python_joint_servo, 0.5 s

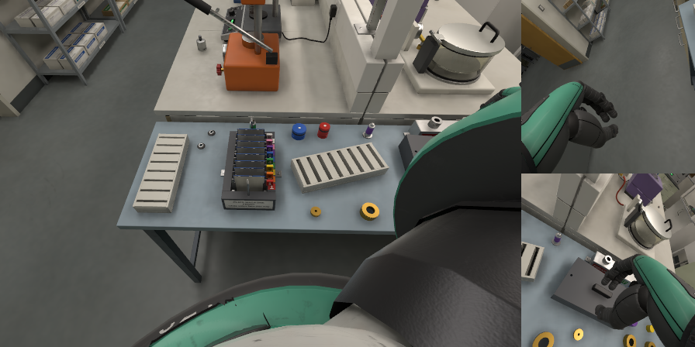R joints -43 35 73 104 60 -73 -5, 175 -683 230, 0 2 -100, 81 -59 -2, 33, tips 15 23 124, 24 71 125, 6 71 125, -10 40 66, -22 39 59. L joints -10 36 37 127 49 -92 -3, 362 429 278, 1 1 -100, -100 0 -1, 9, tips 14 -35 124, 23 -59 126, 6 -59 125, -10 -41 66, -21 -40 59. Torso joints 440. Base. Head -29 54. Camera 64 -35 630, 51 -28 -81, -48 -88 0
right.servo_j([-0.758, 0.603, 1.266, 1.808, 1.043, -1.272, -0.090])
right.gripper.move(0.033)
right.move_thumb(0.015, 0.023, 0.124)
right.move_index(0.024, 0.071, 0.125)
right.move_middle(0.006, 0.071, 0.125)
right.move_ring(-0.010, 0.040, 0.066)
right.move_little(-0.022, 0.039, 0.059)
left.servo_j([-0.182, 0.621, 0.645, 2.212, 0.853, -1.606, -0.054])
left.gripper.move(0.009)
left.move_thumb(0.014, -0.035, 0.124)
left.move_index(0.023, -0.059, 0.126)
left.move_middle(0.006, -0.059, 0.125)
left.move_ring(-0.010, -0.041, 0.066)
left.move_little(-0.021, -0.040, 0.059)
torso.move(0.440)
base.move(0.000, 0.000, 0.000)
head.move(-0.500, 0.950)

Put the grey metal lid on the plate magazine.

right.servo_j([-0.569, 0.816, 1.063, 1.250, 1.106, -1.047, -0.344])
right.gripper.move(0.036)
right.move_thumb(0.015, 0.021, 0.124)
right.move_index(0.024, 0.072, 0.125)
right.move_middle(0.006, 0.072, 0.125)
right.move_little(-0.021, 0.039, 0.059)
left.servo_j([-0.183, 0.621, 0.646, 2.213, 0.854, -1.607, -0.054])
left.gripper.move(0.008)
left.move_middle(0.007, -0.059, 0.125)
